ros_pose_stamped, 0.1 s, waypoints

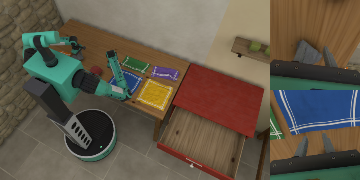R 493 -119 905, -1 0 -100, -100 0 1, 39. L 483 270 908, 0 -1 -100, -100 -2 0, 45. Base. Camera -392 -869 2385, 45 27 -85, 47 -88 -4
right_pose: {position: {x: 0.4930, y: -0.1188, z: 0.9049}, orientation: {x: 0.707, y: -0.707, z: -0.002, w: 0.005}}
right_gripper: {position: 0.0388}
left_pose: {position: {x: 0.4827, y: 0.2702, z: 0.9079}, orientation: {x: 0.713, y: -0.701, z: 0.003, w: 0.000}}
left_gripper: {position: 0.0448}
base: {forward: 0.0000, left: 0.0000, turn_left: 0.000}

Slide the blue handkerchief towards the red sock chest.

right_pose: {position: {x: 0.4992, y: -0.1199, z: 0.9048}, orientation: {x: 0.707, y: -0.707, z: 0.001, w: -0.001}}
left_pose: {position: {x: 0.4910, y: 0.2477, z: 0.9083}, orientation: {x: 0.726, y: -0.688, z: 0.003, w: 0.002}}
base: {forward: 0.0003, left: 0.0001, turn_left: 0.000}
